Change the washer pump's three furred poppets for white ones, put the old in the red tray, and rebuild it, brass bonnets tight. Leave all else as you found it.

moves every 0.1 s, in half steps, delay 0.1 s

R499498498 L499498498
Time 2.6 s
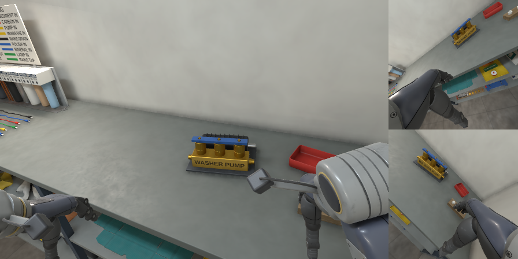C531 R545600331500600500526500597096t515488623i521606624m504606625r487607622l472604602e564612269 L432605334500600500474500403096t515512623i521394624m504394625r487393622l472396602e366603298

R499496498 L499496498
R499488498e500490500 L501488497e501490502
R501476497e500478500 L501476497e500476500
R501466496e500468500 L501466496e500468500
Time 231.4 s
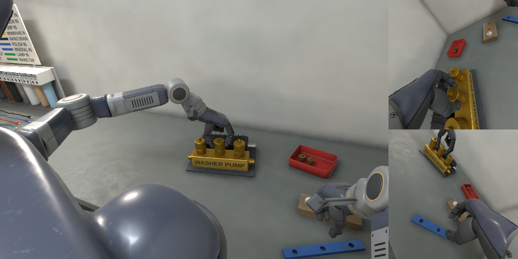C531 R566625349500600500500500600028t515526625i524568626m507569626r490541566l478539559e545605256 L511623434500600500400500492031t514476624i524430625m506430625r490458557l478459551e408574419

L497498497500582500500t501489497r500499499
L497500497500586500500t501490498i499506499m500506499e577496483
L497500497500576500500t501491498i499505499
L497498497501542499500t501490498m500505498
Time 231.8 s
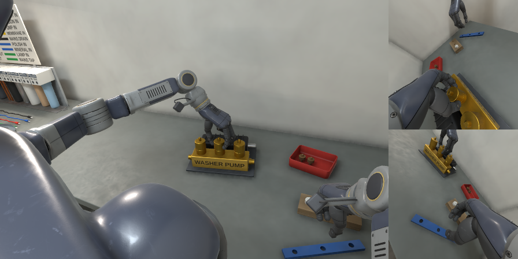C531 R566625349500600500500500600028t515526625i524568626m507569626r490541566l478539559e545605256 L511623434500600500414500551031t514476624i524430626m506430626r490457556l478458551e420578417

Lt501490498
L496498496500502500500
Lt501488498
Lt502487497i499505498m500505498
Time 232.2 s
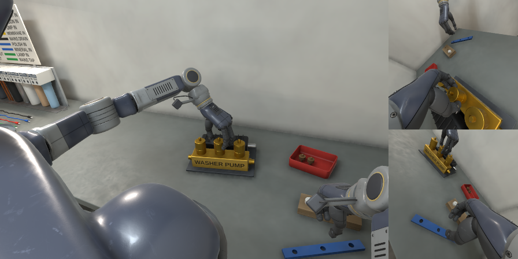C531 R566625349500600500499500600028t515526625i524568626m507569626r490541566l478539559e545605256 L511623434500600500421501561031t514477624i524431625m506431625r490457556l478458551e426577415

Lt501492498i499504499m500503499
Lt500498500i500501500m500501500
L497498497501490501500t500501500i500499500m500499500
L496498499501456501500t500502500i500497500m500497500
L496498499501426499500t501503500i500496500m500496500e424510521
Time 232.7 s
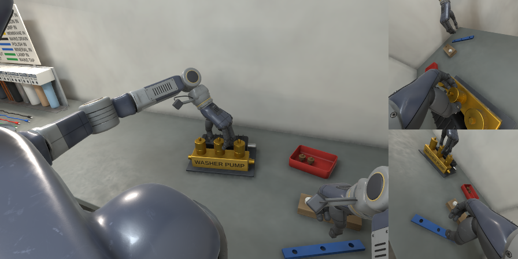C531 R566625349500600500499500600028t515526625i524568626m507569626r490541566l478539559e545605256 L512623434499600500416499555034t513479625i524430625m506430625r490457556l478458551e426577415

L496498499500418497500t501504500i500495500m500495500r500500501l500500501
L496498499499420499500t501503500r500500503l500501504
L499498499500420500500r500501503l500501503e465468508
L499500499500422500500m501499500r500502506l501502505
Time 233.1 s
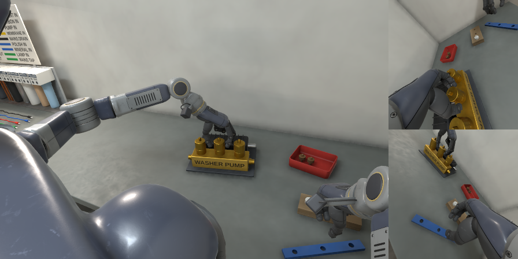C531 R566625349500600500500500600028t515526625i524568626m507569626r490541566l478539559e545605256 L511623434500600500400500497043t515483624i524425625m506425625r490458558l478459553e410577419

L499498499499424499500r500501504l500500503e501486501
L499498499499422499500r500500504l500500503e521502498
L499498499500416500500t500499500r500500502
L497498500500410500500r500500502
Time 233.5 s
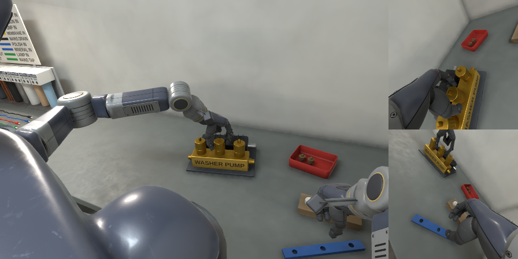C531 R566625349500600500500500600028t515526625i524568626m507569626r490541566l478539559e545605256 L511623434500600500419500441044t515483624i524424625m507424625r490459563l478460558e410572419

L497500500500404500500r500500502l501500501
L500500500500396500500e593488475
L499498499500392500500r500501501
L497498500499392501500t500497500i500502500m500503500l500501501e608498454
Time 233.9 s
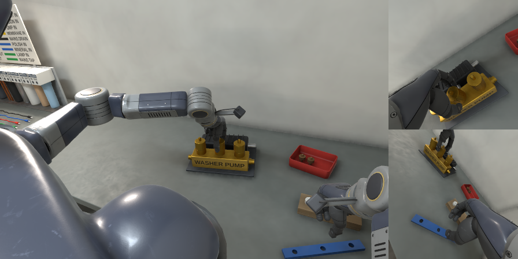C531 R566625349500600500499500600028t515526625i524568626m507569626r490541566l478539559e545605256 L512623434501600500481500402043t515482624i524424625m507424625r490459565l479460559e424570416

L496500499499396501500t500495500i500505500m500505500
L496500499500402503500t500495500m500505500
L496502496499428501500t500495500i500504500m500505500e574492446
L496500496500466500500t501494499m500503499
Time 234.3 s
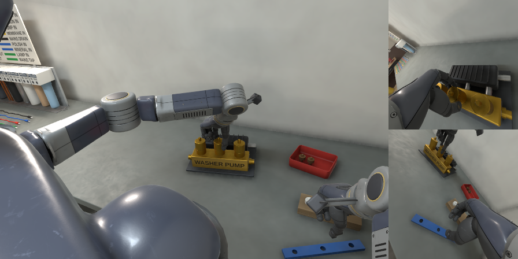C531 R566625349500600500500500600028t515526625i524568626m507569626r490541566l478539559e545605256 L512623434500600500554500416034t515478625i524428625m507429625r490460566l478461560e446570405

L496498499500512500500t502481495i499509498m499510497r500499498l501500498
L496498499500560500500t504469489i498515496m499516494r500500497e450490541
L494498500500588500500t502474491i498514496m499514494r500500497l501500497
L496498499500600500500t502475492i499514496m500514495r500500497
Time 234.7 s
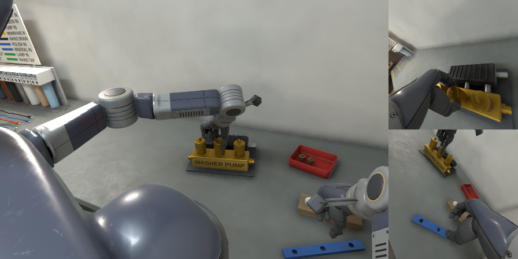C531 R566625349500600500499500600028t515526625i524568626m507569626r490541566l478539559e545605256 L511623434500600500534500406030t516475624i523429625m506430625r490460564l479461558e444568406

L497498500500604500500t500478493i499513497m500512496r500500497l501500497
L499498499499606499500t500480494i499512497m500511496r500500497
L499498499499604499500t499481495i499511498m500510497r500500497l500500498e410508527
L498498496500598497500t499484496i499510498m500509497r500499497l500500498
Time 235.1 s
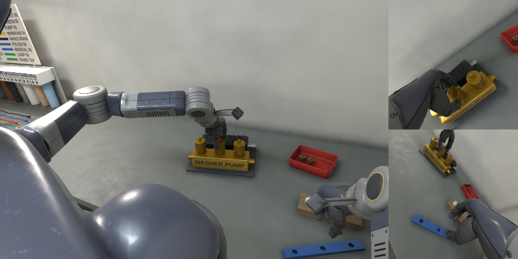C531 R566625349500600500499500600028t515526625i524568626m507569626r490541566l478539559e545605256 L511623434499600500457499410030t516475624i524430625m506431625r490460560l479461554e423569417

L498498496500592497500t499485496i499509498m500508497l500499498
L498498496500586500500t500486497m500508498r500499498e459520505
L498496496500580500500t501487497i499508498l500499499
L497496497500578500500r499499499l500499499
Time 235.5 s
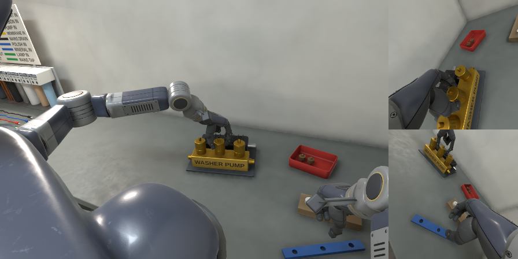C531 R566625349500600500500500600028t515526625i524568626m507569626r490541566l478539559e545605256 L511623434499600500409499458031t514475624i524430625m506430626r490459557l479460552e409572420

L497498497499578499500m500508497
L498498496499578499500
L498498496500580500500t501488497i499507498r500499499l500499499e552516489
L497498497500584500500t501487497i499507499
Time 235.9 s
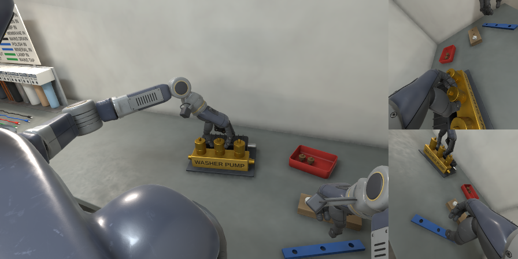C531 R566625349500600500499500600028t515526625i524568626m507569626r490541566l478539559e545605256 L511623434500600500401500516031t514476624i524430625m506430625r490458557l478459551e411579418

L497498497500584500500t501488498i499506499m500506498
L497498494501558499500t500495499i500502499m500503499
Lt500501500i500499500m500499500r500501501l500501501
L496498499503476500500t500501500i500497500m500497500e472500509
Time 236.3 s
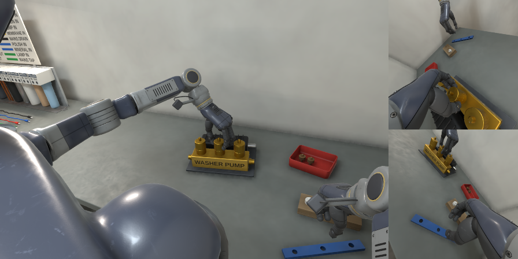C531 R566625349500600500499500600028t515526625i524568626m507569626r490541566l478539559e545605256 L512623434500600500420500561033t514478624i524431625m506431625r490458556l478458551e426578415

L494498500501436501500t500501499i500496500m500496500
L496498499500418500500t501502500i500495500m500495500
L497498500500418497500t501504500i500497500r500501502l501500501e439492514
L499500499500420497500t501503500r500499504l500500503
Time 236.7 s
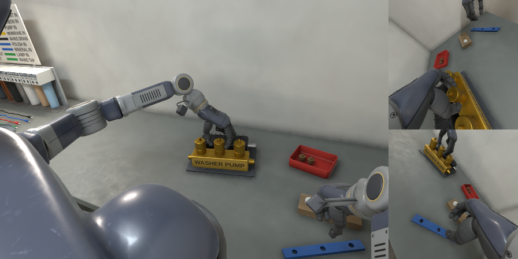C531 R566625348500600500500500600028t515526625i524568626m507569626r490541566l478539559e545605256 L511623434499600500402499518040t514480624i524426625m506426625r490459557l478459552e415579418

L497500497500422500500r500501505l500501503
L497498497500422500500l501503504
L499498499499422499500i500499500r500500502l501502503
L499498499499418499500r500500502l501501503
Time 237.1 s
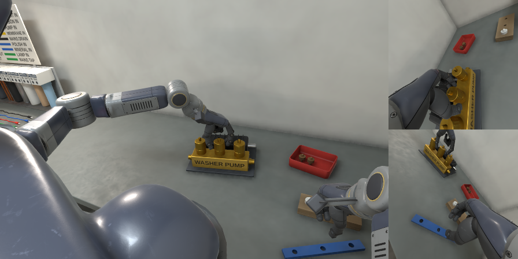C531 R566625349500600500500500600028t515526625i524568626m507569626r490541566l478539559e545605256 L511623434500600500409500459043t515483624i524425625m506424625r490460562l479461556e408573420

L499498499500414500500r500500502
L499498499500408500500r500500502
L499498501500400500500r500500502l500499501e583490480
L499500501500394500500
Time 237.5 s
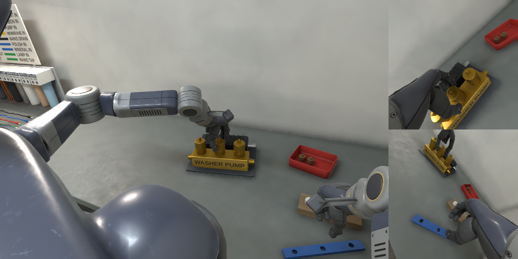C531 R566625349500600500499500600028t515526625i524568626m507569626r490541566l478539559e545605256 L511623434500600500454500411043t515482624i524424625m506424625r490460565l479462558e417569418

L499500499500392500500e607500458
L497500497499394501500t500495500i500504500m500505500l500500501
L496500499499400501500
L494502497499414501500i500504500m500505500e585498440
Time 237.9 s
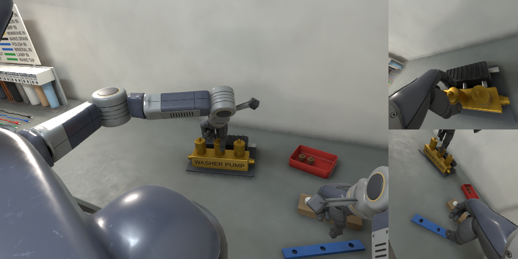C531 R566625349500600500500500600028t515526625i524568626m507569626r490541566l478539559e545605256 L512623434500600500533500405039t515480624i524426625m506427625r490460566l479461559e439568410

L494500494499450501500t500497500i500504500m500504500
L497496497500492500500t500501500i500504500m501500500
L497498500500540500500t501492499m500505499l500500499
L496498499500578500500t502477494i499510498m500512496r500500497l501500497
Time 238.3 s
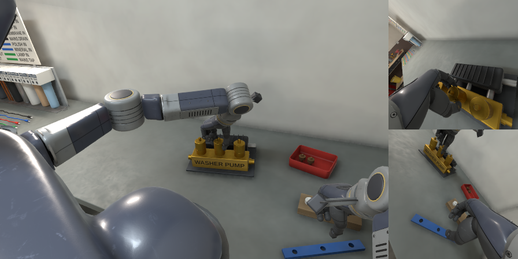C531 R566625349500600500499500600028t515526625i524568626m507569626r490541566l478539559e545605256 L512623434500600500555500417034t515478624i524429625m506429626r490460566l479461560e449568402

L496498499499596499500t503465487i498516495m499518492e409488557
L497498497499604499500t502470489i498515495m499515493r500500497l501499497
L497498497501608499500t501472491i498515496m499516494r500500497l501500497e399498545
L497498497500608497500t500475492i499513496m500515495r500500497l500500498
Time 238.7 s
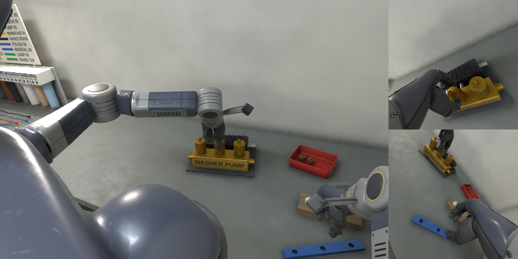C531 R566625349500600500499500600028t515526625i524568626m507569626r490541566l478539559e545605256 L511623434499600500484500401030t516475624i524430625m506430625r490460562l479460556e431567414

L497498497499600499500t500478494i499511498m500513496r500500497l500500498e417508523
L497498497500592500500t499482495i499510498m500512497r500500497l500500498
L497498497500588500500t499484496i499509498m500511497l500499498
L499498499499582499500t499487497i499508498m500510497r500499498l500499498e465528502
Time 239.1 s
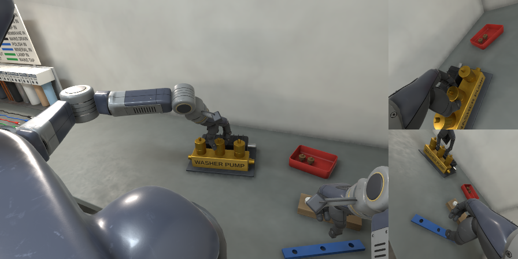C531 R566625349500600500500500600028t515526625i524568626m507569626r490541566l478539559e545605256 L511623434499600501421500439030t515475624i524430625m506429626r490460559l479460553e412568419

L499498499499578499500t500489497m500509497
L497498497499578499500i499506499l500499499
L497498497499578499500r499499499
L497498497500580500500t501485497i499508499m500510497l500499499
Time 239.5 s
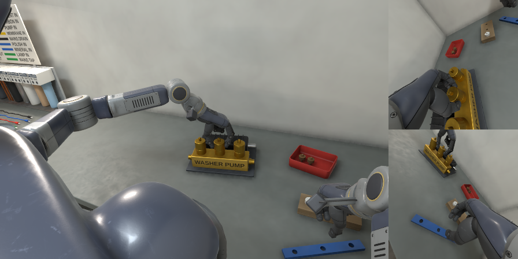C531 R566625349500600500500500600028t515526625i524568626m507569626r490541566l478539559e545605256 L511623434500600500400500495031t515476624i524430625m506430626r491459557l478459551e409575419

L497498497500582500500t501484496i499508498r499499499
L497500497500584500500t500486497i499507498r500498499
L497500497501570499500t500489498i499505499m500507498
L497498497501536499500t500490498i500504499
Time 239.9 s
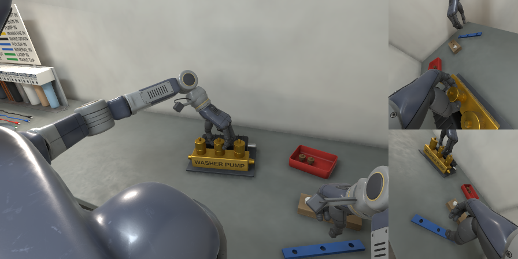C531 R566625349500600500500500600028t515526625i524568626m507569626r490541566l478539559e545605256 L511623434500600500415500553031t514477624i523431625m506431626r490457556l478458551e421579416

Lt500487497
Lt501486497i500505499
Lt501484497i499505499m500508498
Lt501492498i499503499m500504498
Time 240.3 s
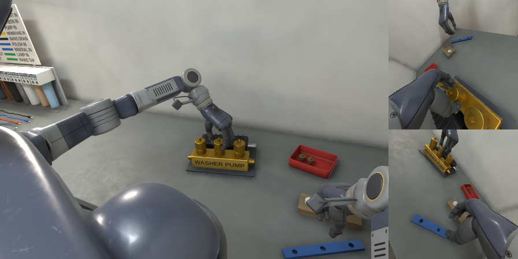C531 R566625349500600500499500600028t515526625i524568626m507569626r490541566l478539559e545605256 L511623434500600500421500561031t514477624i524431625m506431626r490457556l478458551e426578415

Lt500499500i500501500m500501500
L496498499501484501500t500502500i500499500m500499500e485498507
L496498499501450501500t500502500i500497500m500497500
L496498499500424500500t500503500i500495500m500496500e421506519
L494498500500418497500t501504500i500495500m500495500r500501502l500501501
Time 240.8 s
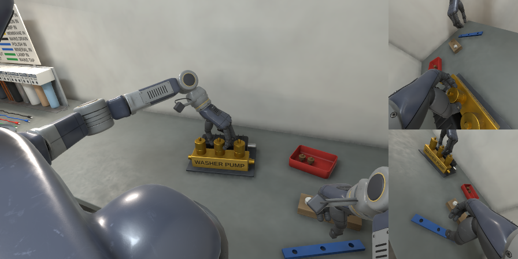C531 R566625348500600500500500600028t515526625i524568626m507569626r490541566l478539559e545605256 L512623434499600500408499539036t514480624i524429625m506429626r490457556l478458551e420578417

L497498500500420497500t501502500r500502504l500501504
L499498499499420499500i500498500r500503505l501502506e468466508
L500500497500422500500r500501506l500500504e487466505
L500500497500424500500m501500499l500500503e506494500
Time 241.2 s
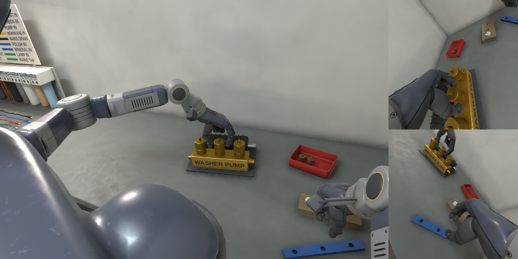C531 R566625349500600500499500600028t515526625i524568626m507569626r490541566l478539559e545605256 L511623434500600500402500479043t514482624i524425625m506424626r490460561l478460555e408574419

L499498499499420499500r500500504
L497498500499414499500r500500502l500500502
L499498499500410500500r500500502
L499498499499402501500l501500501
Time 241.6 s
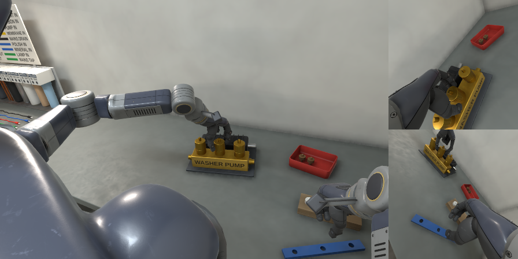C531 R566625349500600500499500600028t515526625i524568626m507569626r490541566l478539559e545605256 L511623434500600500433500426043t514482624i524425625m507424625r490459565l478460558e412572419

L499498501500396500500e594490474
L499500501500394500500l501501501
L497500500499394501500t501495500i500503500m500504500e607500453
L496500499499398501500i500504500
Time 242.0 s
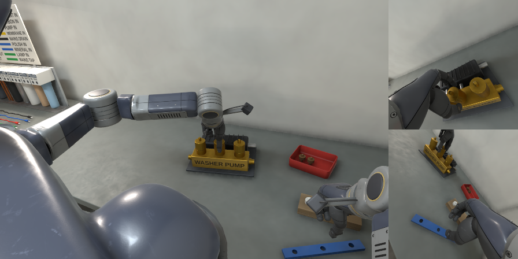C531 R566625349500600500499500600028t515526625i524568626m507569626r490541566l478539559e545605256 L512623434501600500505500400043t514482624i524425625m507424625r490459566l479460559e431570414

L497498497499406501500t500495500i500504500m500504500
L496502496499434501500t500496500i500504500m500504500
L494502497501472501500t500492498
L494500497500518500500t502478494i499510498m499510497r500500497l500500498e485494513
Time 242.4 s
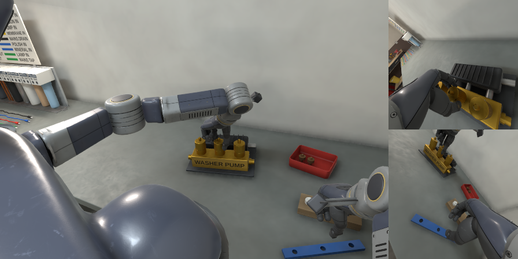C531 R566625349500600500499500600028t515526625i524568626m507569626r490541566l478539559e545605256 L512623434500600500560500420033t515477624i524429625m507429625r490459566l479461559e449571402

L496500499500562500500t504465487i498517495m499516494
L494498500500588500500t503471489i498516495m499515494r500500497l501500497
L494498500500600500500t502472491i498516496r500500497e408498553
R497498500 L497498500500606500500t501475492i498514497m500513496r500500497l501499498
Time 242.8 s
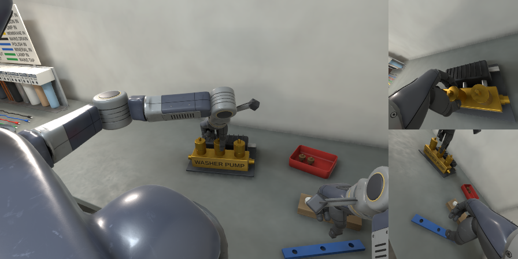C531 R566625349500600500499500600028t515526625i524568626m507569626r490541566l478539559e545605256 L511623434500600500515500401029t516474624i524430625m505430625r490460563l479461557e439571410

L497498500499608499500t500478493i498512497m501511496r500500497l500500498e400502537
L497498497499604499500t500482495i498510498m501509498r500500497l500500498
L497498497501598499500t499485496i499508498m500507498l500500498e423510517
L499498499500592497500t499488497i499508498m500507498r500499497l500499498e439502511
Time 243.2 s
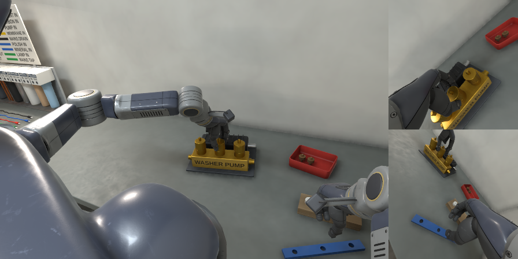C531 R566625349500600500499500600028t515526625i524568626m507569626r490541566l478539559e545605256 L511623434499600500439500421030t516474624i524429625m506430625r490460559l479460554e418571418

L499498499499586499500t499489498i499507499m500506498l500499498
L499498499499580499500m500507498
L499498499499576499500t500488497i499508498r499499499l500499499
L499498499501578499500i499507498e514528494
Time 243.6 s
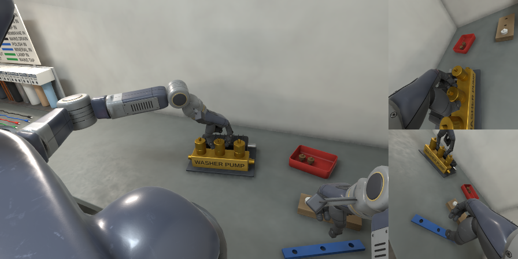C531 R566625349500600500499500600028t515526625i524568626m507569626r490541566l478539559e545605256 L511623434499600500404499473031t514475624i524430626m506430625r490459557l479459552e408574420

L497498497501580499500t501489497m500506498r499499499
L497500497500580500500i499506499r500498499
L499500499500584500500t501487497i499507499m500507498
L497500497500582500500t501488498i499506499m500506498r500499500
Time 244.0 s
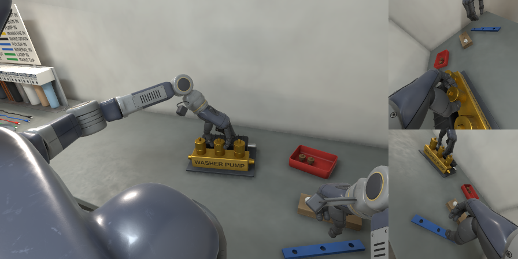C531 R566625349500600500500500600028t515526625i524568626m507569626r490541566l478539559e545605256 L511623434499600500405500533031t514476624i524430625m506430625r490457556l478458551e414580418

L497498497501554499500t500495499i500502499m500502499r500501500
L497498497501516499500t500501500i500499500m500499500
L496498499501470501500t500501500i500497500m500497500e468502511
L496498499501432501500t500502500i500496500m500496500
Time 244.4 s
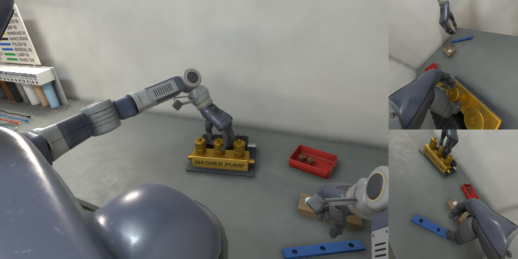C531 R566625349500600500499500600028t515526625i524568626m507569626r490541566l478539559e545605256 L512623434500600499418500557034t514478624i524430625m506430625r490458556l478458551e426578415

L496498499501418499500t501503500i500495500m500495500e423506517
L497498500501420499500i500497500
L499500499499422499500r500500503l500502502e461476509
L500500497499422499500t500501500r500501504l501503503
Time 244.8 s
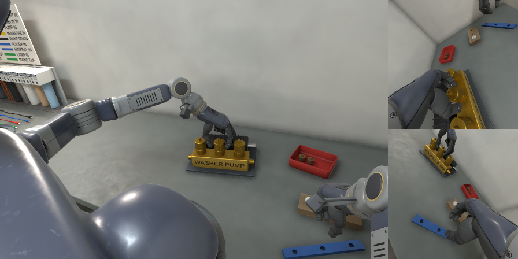C531 R565625349500600500500500600028t515526625i524568626m507569626r490541566l478539559e545605256 L511623434499600500400499501041t515481624i524425625m506424625r490458556l478459551e411579418

L497498497500422500500t500501500r500503505l501501505e496494502
L497498497500422500500m501500500r500501505l500500503e517532494
L499498499499412499500i500499500r500500504l500500502e539558485
L499498501500398500500r500499503l500500502
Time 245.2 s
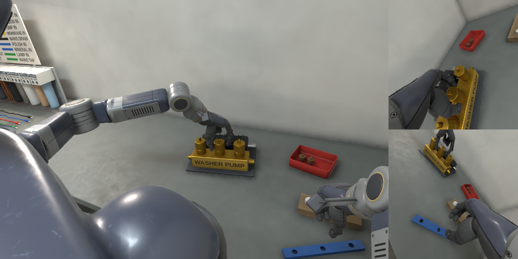C531 R566625349500600500500500600028t515526625i524568626m507569626r490541566l478539559e545605256 L511623433500600500417500444042t515482624i524425625m506424625r490460563l478460556e409578419

L499500501500392500500r500500502
L497500500500390500500t500497500i500502500m500502500r500500502l501500503
L496500499499390501500t500495500i500505500m500505500
L496500499500392503500t500495500
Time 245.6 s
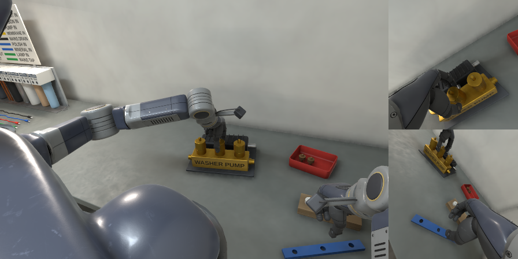C531 R566625349500600500499500600028t515526625i524568626m507569626r490541566l478539559e545605256 L512623434501600500484500401040t515480624i524425625m507425625r490460566l479461559e425582414

L496500496500426503500t500495500i500504500m500505500e577486463
Lt501498500i499500500m500501500
L494500500499530501500t502487497i499506499m499507498r500500498l500500498
L494500500499580501500t503475492i498512497m499513495r500500497
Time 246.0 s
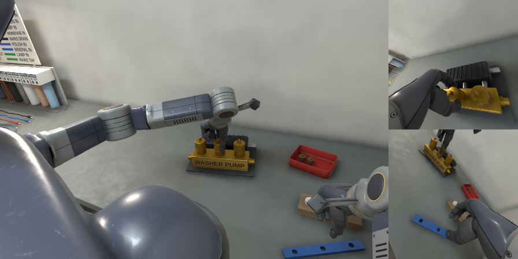C531 R566625349500600500499500600028t515526625i524568626m507569626r490541566l478539559e545605256 L512623434500600501523501403034t515477625i524429625m507428626r490459566l479461560e440580408

L493500499500604500500t502472490i499514496m499514495r500500497l500500497e403512540
L496500499500608500500t500473491i499514496m500514495r500500497
L496498499500608500500t499475492i499513497m500513496r500500497l501499498e413512522
L496498499499606499500t499478493i499512497m500512496r500500497l501499498e427504516
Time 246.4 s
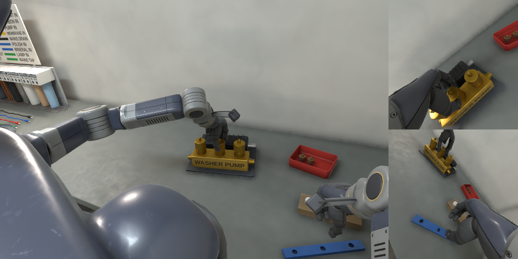C531 R566625349500600500499500600028t515526625i524568626m507569626r490541566l478539559e545605256 L511623434499600500440500420030t516474624i524430625m506429625r490460562l479460556e417583417

L497498500499598499500t499480494i499511498m500511497r500500497l501499498
L497498500500590500500t499483495i499509498m500510497l500500498e473506502
L499498499500586500500t499484495m500509497r500499497l500500498
L497498500499582499500t499486496i499507498l500500498
